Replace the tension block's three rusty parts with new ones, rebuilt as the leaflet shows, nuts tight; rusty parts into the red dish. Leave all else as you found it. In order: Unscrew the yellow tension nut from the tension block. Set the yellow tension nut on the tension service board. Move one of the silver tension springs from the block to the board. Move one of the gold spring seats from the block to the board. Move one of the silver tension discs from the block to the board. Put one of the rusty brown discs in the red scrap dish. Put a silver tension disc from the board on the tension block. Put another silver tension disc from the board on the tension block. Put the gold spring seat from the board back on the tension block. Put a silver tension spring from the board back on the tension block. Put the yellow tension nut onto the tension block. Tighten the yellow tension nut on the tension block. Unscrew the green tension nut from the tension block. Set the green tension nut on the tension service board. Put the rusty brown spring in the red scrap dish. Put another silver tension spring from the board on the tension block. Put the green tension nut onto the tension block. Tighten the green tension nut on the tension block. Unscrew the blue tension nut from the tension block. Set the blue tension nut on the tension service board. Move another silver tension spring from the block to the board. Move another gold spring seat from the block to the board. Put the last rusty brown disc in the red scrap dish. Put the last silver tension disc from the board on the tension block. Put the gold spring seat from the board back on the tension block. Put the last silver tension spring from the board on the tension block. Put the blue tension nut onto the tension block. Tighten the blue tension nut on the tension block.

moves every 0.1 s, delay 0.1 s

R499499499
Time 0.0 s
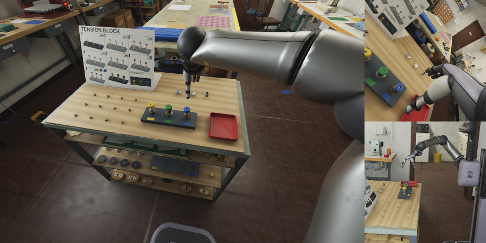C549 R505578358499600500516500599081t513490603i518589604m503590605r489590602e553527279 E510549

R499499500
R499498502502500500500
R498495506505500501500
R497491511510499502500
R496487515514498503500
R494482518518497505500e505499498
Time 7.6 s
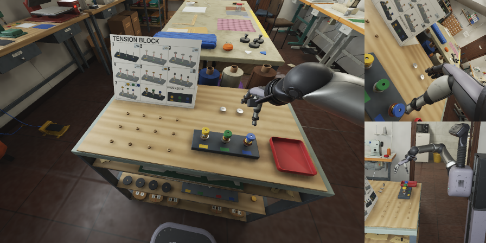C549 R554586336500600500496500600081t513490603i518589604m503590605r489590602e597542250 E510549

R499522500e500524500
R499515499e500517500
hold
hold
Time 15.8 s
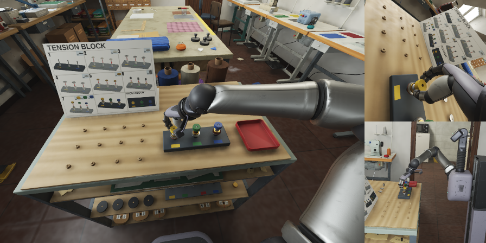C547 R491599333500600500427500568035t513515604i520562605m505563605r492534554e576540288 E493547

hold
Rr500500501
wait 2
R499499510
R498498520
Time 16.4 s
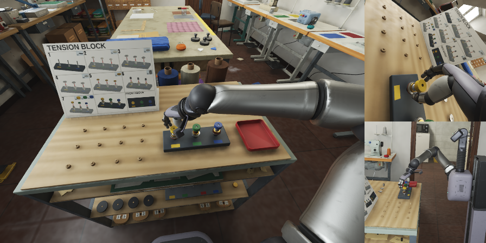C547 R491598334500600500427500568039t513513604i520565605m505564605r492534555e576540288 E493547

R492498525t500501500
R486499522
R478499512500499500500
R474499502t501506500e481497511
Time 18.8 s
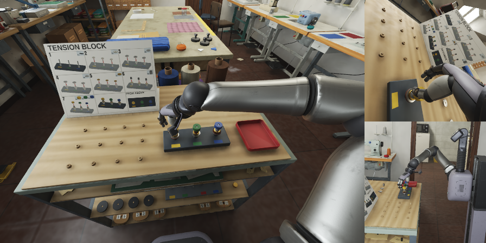C547 R489597335500600500426500567036t522516604i520565605m505564605r492534555e574539290 E493547

R502501523t493493500
R490501522t492499500
R480500513t492505499
R474500502t494510500e480496510
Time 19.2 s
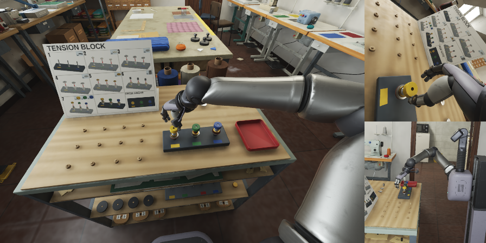C547 R488598342500600500426500567049t510503604i520565605m505564605r492534555e570540292 E493547

R478499489t499512500e487494504
R485499478t504511500e495493497
R498500474t509507500
R510500475t512500501
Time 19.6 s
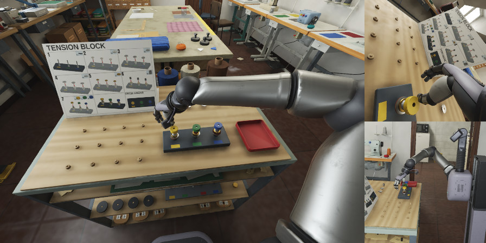C547 R483597337500600500426500567030t506522603i520565605m505564605r492534555e568538292 E493547

R520501486t510494502
R524501497t506490502
R521501510t500488502
R513501518t496489501
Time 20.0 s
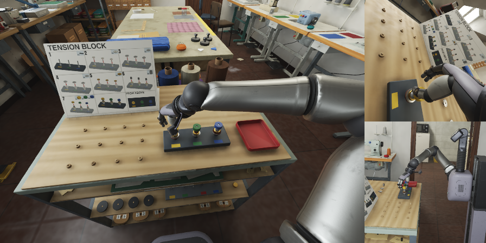C547 R490597336500600500426500567038t522514604i520565605m505564605r492534555e574539290 E493547

R502501523t494492501
R490501521t492499500
R479500512t494503500
R474500501t496506500e480496510
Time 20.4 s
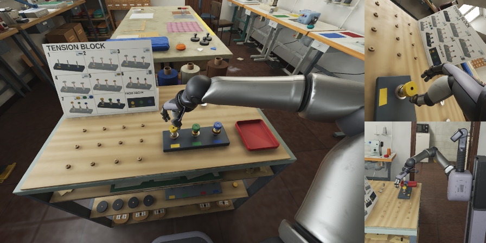C547 R488598342500600500426500567045t510507604i520565605m505564605r492534555e570540292 E493547

R478500488t501507500e487494504
R487500478t505505500e496493497
R500500474t507501500e507494491
R512500477t506497501
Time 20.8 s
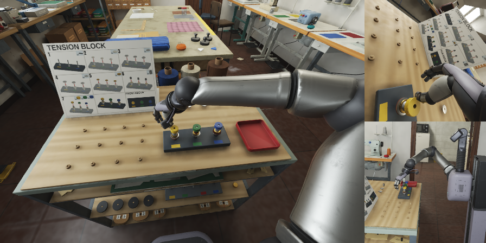C547 R483597337500600500426500567032t511520604i520565605m505564605r492534555e568538292 E493547

R523501485500501500500t503494501
R528502493t500494501
R521502498t498495500
R511501499
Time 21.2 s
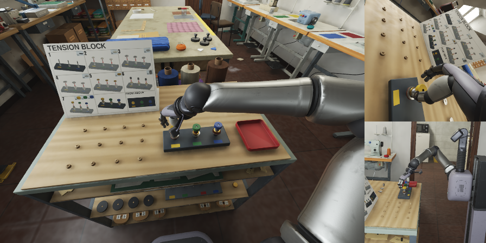C547 R490598334500600500427500568039t515514605i520565605m505564605r492534555e575539288 E493547

Rt498500500
Rt498505500i500496500m500496500
Rt499509500i500492500m500493500
Rt500505500i500498500m500498500r500500499
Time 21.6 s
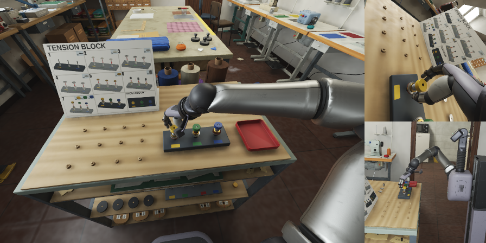C547 R491598333500600500426500568033t513516605i520561605m505561605r492534555e576539288 E493547

Ri500498500m500498500r500500501
Rt500504500i500495500m500495500r500500501
Ri500495500m500495500r500500501
Rt500505500i500496500m500496500
Rt500504499i500499499m500499499r500500499
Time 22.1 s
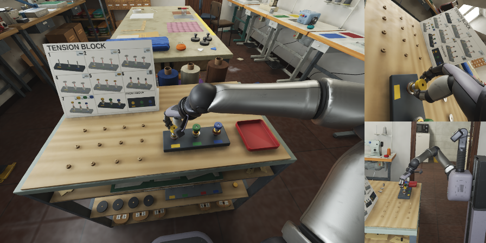C547 R491598333500600500427500568024t513521605i520556605m505557605r492534556e576539288 E493547

Rt500509498i499497499m500497499r500500497
Rt501514496i499494498m500494497
hold
Rt501513496i499493498m500492497r500500498
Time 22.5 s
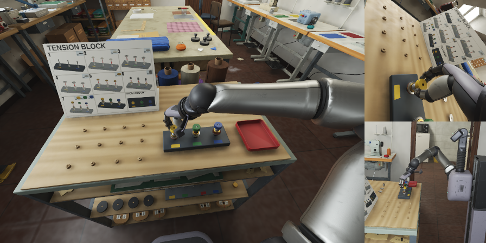C547 R491598333500600500427500568021t513523604i520556605m505557605r492534554e576539288 E493547

Rr500500498
Rr500500498
Rr500500498
hold
Rr500500498
R499499500500490500500e506512505
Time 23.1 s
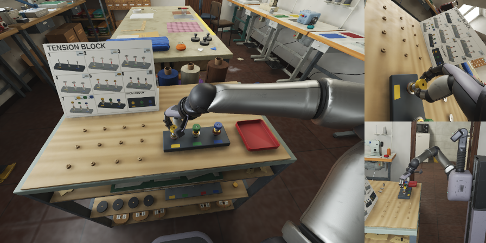C547 R491598333500600500427500568021t513523604i520556605m506557605r492534550e576539288 E493547

R499499500500471500500r500501498
R499499500500460500500e512536516
R500498500501468502500
R500497500
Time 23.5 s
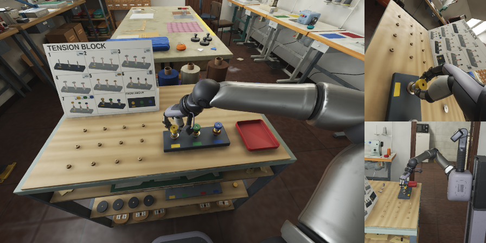C547 R491598333500600500409500542021t513523604i519556605m506556605r492535548e579549292 E493547

R499494499i500494499m499493498r500501499
R499492499
R499490499
R497488500
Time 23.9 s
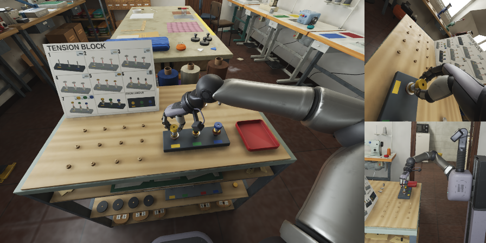C547 R491596333499600501406498534021t513523604i520556605m505556605r492536548e580549292 E493547

R490487500500499499500
R479490500
R464497500500498499500
R453506501500497500500
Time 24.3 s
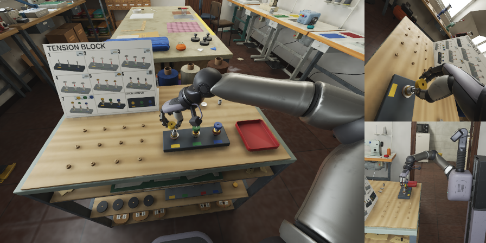C547 R487593334499600500406499533020t513523604i521556605m505556605r492536547e574546294 E493547

R445515501500497500500
R445520501500497501500e454501523
R450523501500497501500e457505521
R458524501501497501500e464508517
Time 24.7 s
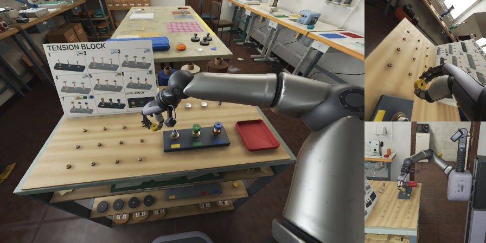C547 R470598334500600500404500530020t513523604i521556605m505555605r492536547e559545301 E493547

R468523500501497501500
R478521499501497501500t500513497i498493498r500501499
R488516499
R495511499500498501500
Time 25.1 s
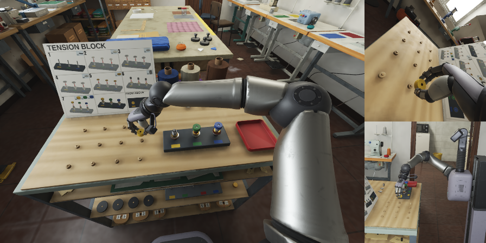C547 R459605334499600500403499526020t513523604i520556605m505555605r492536547e551548305 E493547

R498506500
hold
R499500500501500500500
hold
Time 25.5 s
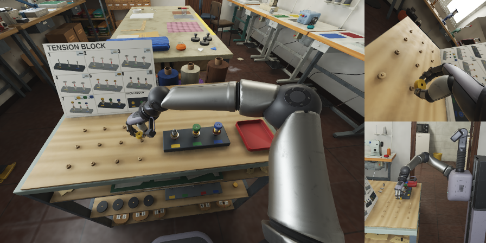C547 R459608334498600500403498525020t513523604i520556605m504556605r492537546e551549306 E493547

hold
R500499499
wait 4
R500500499
R500505499
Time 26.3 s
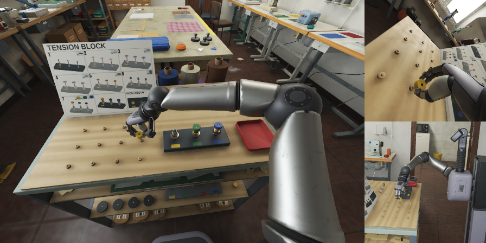C547 R459608334498600501403498525020t513523604i520556605m504556605r492537546e551549305 E493547

R500509499
R499512500
R499511500
R499508499
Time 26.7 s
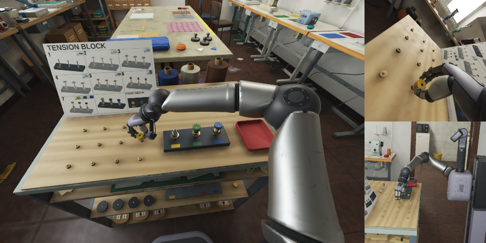C547 R459611334498600501403498525020t513523604i520556605m504556605r492537546e550550306 E493547

R500505499
R500504499
R499503499
R499502499
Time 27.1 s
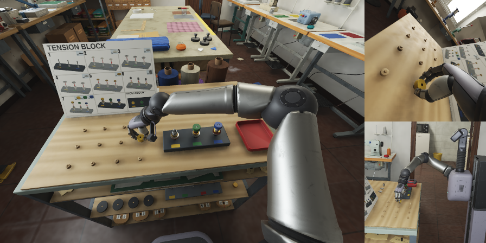C547 R459613334498600501403498525020t513523604i520556605m504555605r492537546e550550306 E493547

hold
hold
hold
hold
R499500500
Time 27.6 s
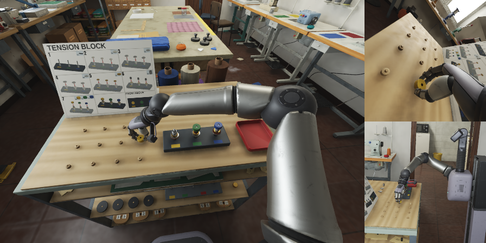C547 R459613334498600501403498525020t513523604i520556605m504555605r492537546e550550306 E493547

R499501500t501510498i499494499m501496499
Rt500503499i500498499m500499499
R500501499t500499500i500501500m500501500
Rt500498500i500502500m500502500
Rt500497500i500504500m500503500
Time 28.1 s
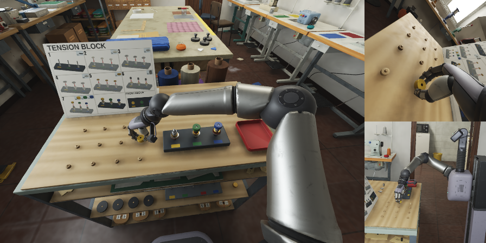C547 R459613334498600501403498525023t513521604i521557605m504556605r492537546e550550306 E493547

Rt500496500i500505500m500504500
Rt500493500i500507500m500508500r500499504
Rm500506500
Rt500496500r500497506
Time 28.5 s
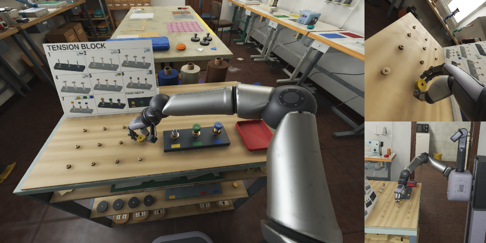C547 R459614334498600501403498525034t513516604i521563605m505563605r492536548e550550306 E493547

Rm501501500r500498505
Rr500499504
Rr500500503
hold
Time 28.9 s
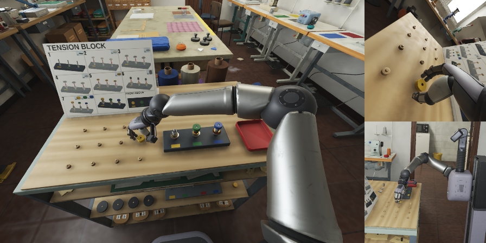C547 R459614334498600501403498525039t512514604i520565605m505565605r492534554e550550306 E493547

hold
Ri499500500
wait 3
R500494499
R501488499t500504500i500496500m500496500
R505477499500501500500t500505500i500495500
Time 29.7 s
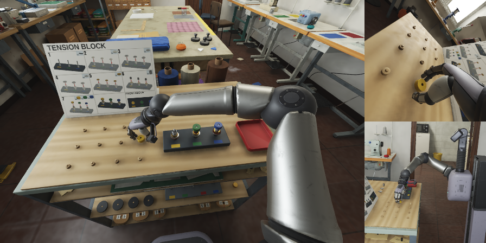C547 R459613334498600501403498525039t512514604i520565605m506565605r492534555e551550306 E493547

R512468499t500505500m500496500e515492493
R526463498i500499500m500499500e527492489
R538462498500501500500t500507499i500497500m500497500r500500498e538494484
R548467498t500501500i500499500m500499500r500499500e544497481
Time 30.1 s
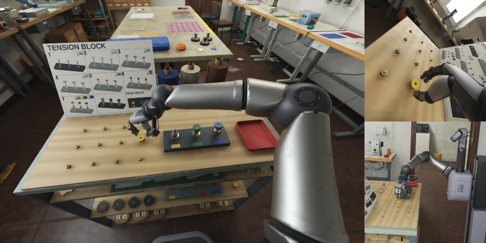C547 R465603334498600501403498526029t513519604i520560605m506561605r492534555e559547302 E493547

R552472497499501499500t500505499i500497499m500497499r500500499e545501479
R549480497499501499500t500498500i501500500m500500501r500500501
R544486497
R536493497500501500500i500501501m500501501
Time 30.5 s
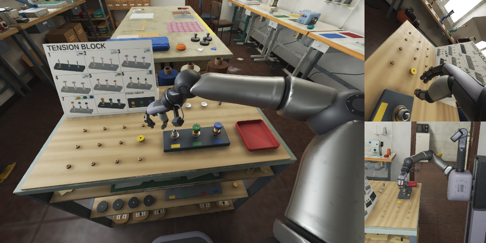C547 R481594334498600501404498527024t513522604i520558605m506559605r492534555e573548296 E493547

R529499498
R519504499500501499500
R510506499
hold
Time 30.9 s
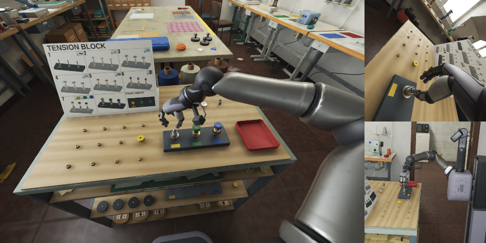C547 R491593333498600501404498528027t512520604i520559606m506559606r492534555e579550292 E493547

hold
R500500500
hold
hold
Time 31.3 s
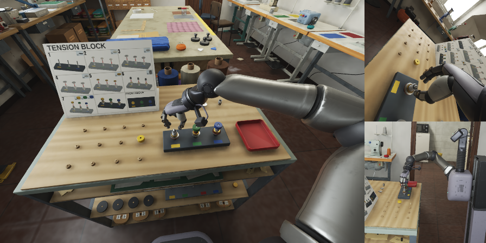C547 R492594333499600501404499528027t512520604i520559606m506559606r492534555e580550292 E493547

hold
R498505499
R498510499
R498515499
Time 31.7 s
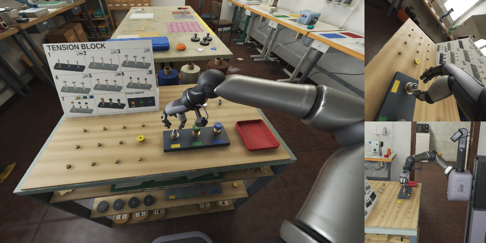C547 R492596333499600500404499528027t512520604i520559606m506559606r492534555e580550292 E493547

R499517499
R499516499
R499512499
R499508500
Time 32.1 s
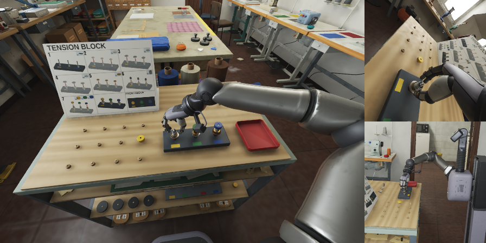C547 R492601333499600500404499528027t512520604i520559606m506559606r492534555e580551293 E493547

hold
hold
R499500499
Rt500503501i500494500m500495500
Rt500509501m500494500
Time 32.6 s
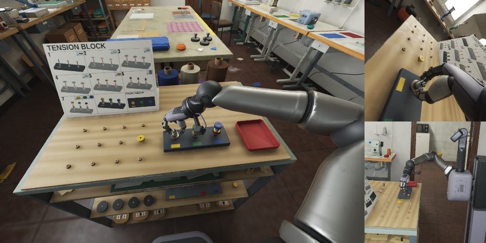C547 R492602333499600500404499528027t512520604i520559606m506559606r492534555e580552293 E493547

Rt500504500i500493499
Rt500506500i500495500m500494500
Rt500503499i500497499m500498499
Rt501508498i500496499m500496498r500500499
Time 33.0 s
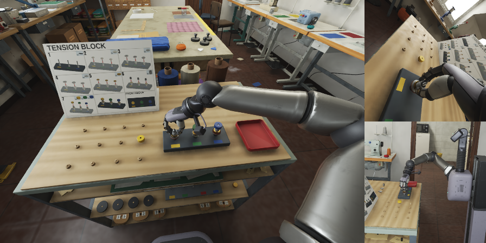C547 R492602333499600501404499528014t513526605i520552606m506553606r492534555e580552293 E493547

Rt501511496i499495498m499495497r500500497
hold
Rt500506498i499496499m500496499
R499499500r500500498
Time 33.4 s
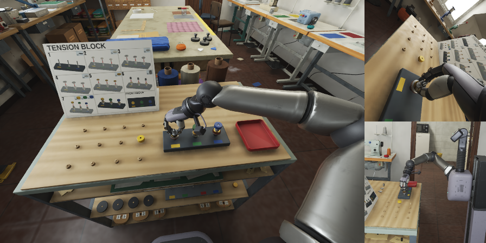C547 R492602333499600501404499528010t513528604i520551605m505552605r492534553e580552293 E493547

R499497500m500497499r500500498
R499495499r500500498
R499493499
R499491499r500500498
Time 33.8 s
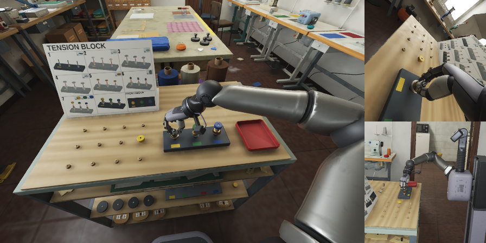C547 R492601333499600500404499528011t513528604i520551605m505552605r492534550e580551293 E493547

R499489500e501501500
R499487500
R499486499r500501499
R499486499
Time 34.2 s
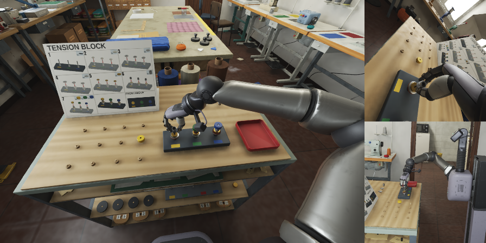C547 R492598333499600501404499529011t513528604i520551605m505552605r492534549e580551292 E493547

R498485498
R492486495
R483488490500499500500r500501499
R468497481500497500500
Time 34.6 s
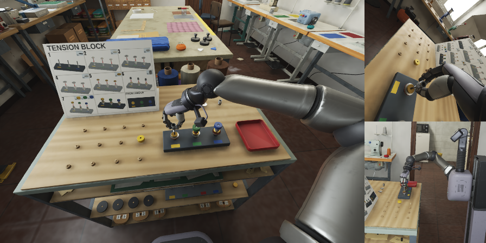C547 R490593332499600501404498528011t513528604i520551605m505552605r492535548e578549292 E493547

R456506473500496500500
R449516469500495500500
R448523467500495501500e463490516
R453528470500495501500e463494516
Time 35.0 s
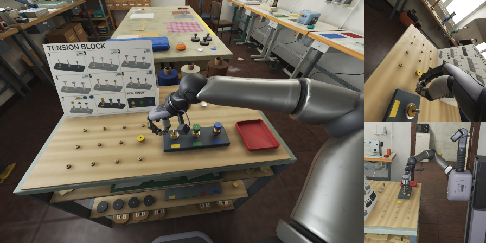C547 R476596324499600501403499524011t513528604i520551605m505552605r492536547e568544296 E493547

R460530474500494501500t500508498i499495499m500496499
R470529480500494500500t500509497i499494498
R479527486500495500500t500508498i499495498
R488521492500496500500t500506499i499496499m500497499
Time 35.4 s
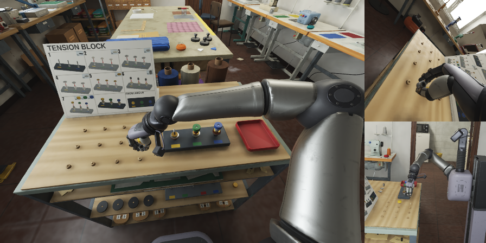C547 R463606316499600500402498517010t512528604i520550605m505552605r492536547e557543301 E493547

R494515496
hold
Rt501507498
hold
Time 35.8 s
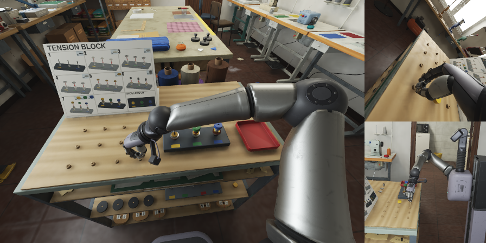C547 R461611314498600500401498515011t512527604i519550605m505552605r492536547e555544302 E493547

R500500500
hold
hold
hold
R499501499
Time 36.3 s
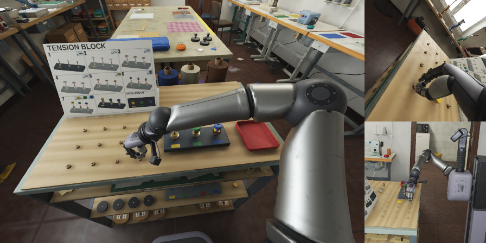C547 R461611314498600500401498515011t512528604i519550606m505552605r492536547e555544302 E493547

hold
R499502498
R499503499
R499503499
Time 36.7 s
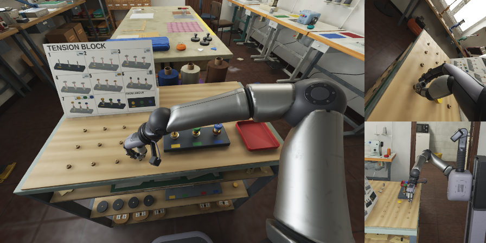C547 R461612314498600500401498515011t512528604i519550606m505552605r492536547e555544302 E493547

R499503499
R499502499
hold
hold
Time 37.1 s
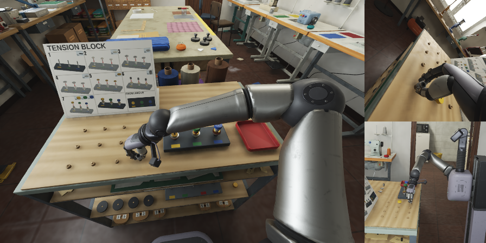C547 R461613314498600500401498515011t512528604i519550606m505552605r492536547e555544302 E493547

hold
R500501500
R500502500t501505499i500497499m500498499
Rt500502500i500499500m500499500
Rt500499500i500501500m500501500
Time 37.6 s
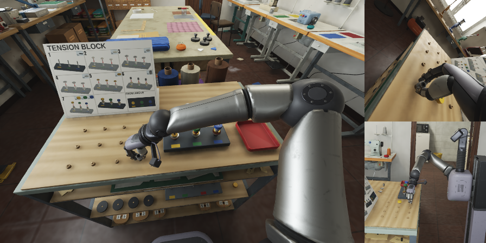C547 R461613314498600500401498515012t512527605i520550606m505552605r492536547e555545302 E493547

R499500499t500498500i500502500m500502500
Rt500497500i500504500m500504500
Rt500496500i500505500m500505500
Rt500494500i500507500m500506500r500499503
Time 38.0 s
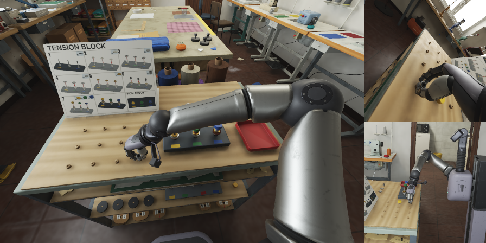C547 R461613314498600500401498515018t512524605i520554606m505555605r492536547e554545302 E493547

Rt501495500m500504500r500498505
Rt501497500r500498506
Rr500499505
R500498500t500497500i500503500m500502500
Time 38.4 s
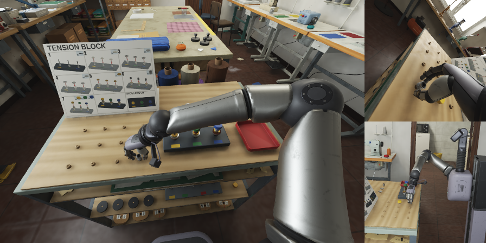C547 R461613314498600500401498515027t512520605i520559606m505559605r492534553e554545302 E493547

R500493499t500495500i500505500m500505500r500500502
R499487499
R499481499
R499477500
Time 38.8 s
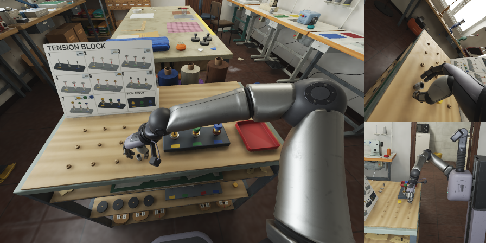C547 R461610314498600500401498515036t512515605i520564606m505564606r492533555e555544302 E493547

R500479500e506500498
R499483499e505501499
R499490499e503501500
Re501499499
